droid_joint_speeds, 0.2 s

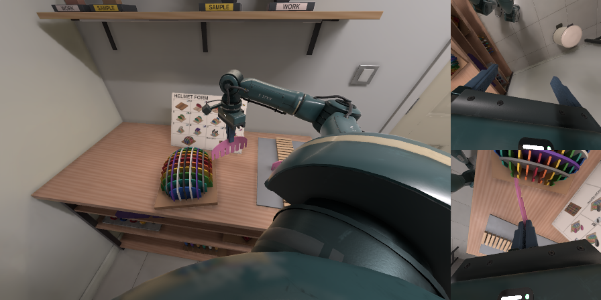R joints 59 74 -50 102 -96 101 -51, 420 -418 228, 0 0 -100, 97 -26 0, 3. L joints 169 73 -126 120 -51 115 -131, 271 330 458, 1 0 -100, 0 100 0, 110. Torso joints 469. Base. Head -45 41. Camera 89 -60 585, 54 -54 -65, -71 -71 0

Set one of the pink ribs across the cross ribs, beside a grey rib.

[0.18, -0.58, -0.03, -0.22, -0.24, 0.24, -0.45, 1.00, 0.00, -0.01, 0.00, -0.01, 0.00, 0.00, 0.00, 0.00, -0.001, 0.000, 0.000, 0.00, 0.00, 0.00]
